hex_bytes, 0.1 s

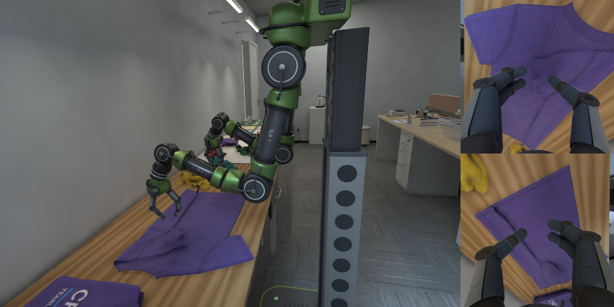R -109 413 1313, 5 100 -1, 83 -5 -55, 33, tips 0 -25 145, 12 25 146, -12 24 146. L -264 468 878, 22 97 -7, -97 22 -8, 34, tips 0 26 145, 12 -25 146, -12 -26 146. Base. Camera 1411, -2 27 96, 100 6 0

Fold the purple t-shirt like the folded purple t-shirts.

83684C85D8157FC815B9980080080080080080080080080083274885F7D47F7833BBC80082A80A8007E98168007F2809800800800
